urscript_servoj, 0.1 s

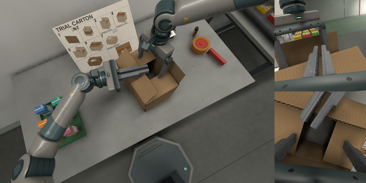R joints 109 37 -124 102 -71 58 -49, 603 -193 227, -3 17 -99, 97 23 1, 128. L joints 56 22 -68 85 -41 48 -82, 569 -146 293, -24 -97 -6, -97 24 -1, 8. Torso joints 806. Base. Camera 349 -13 807, 28 -11 -95, -47 -88 -4
servoj([1.8979, 0.6543, -2.1681, 1.7761, -1.2449, 1.0209, -0.8633]) # right
rq_move(0) # right
servoj([0.9724, 0.3769, -1.1819, 1.4911, -0.7105, 0.8391, -1.4235]) # left
rq_move(238) # left
set_torso([0.806])
set_base([0.000, 0.000, 0.0000])

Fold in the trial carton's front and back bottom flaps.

servoj([1.8897, 0.6508, -2.1669, 1.7666, -1.2355, 1.0247, -0.8731]) # right
servoj([0.9936, 0.3351, -1.2420, 1.4444, -0.7740, 0.8090, -1.4017]) # left
rq_move(237) # left
set_base([0.000, 0.000, -0.0002])
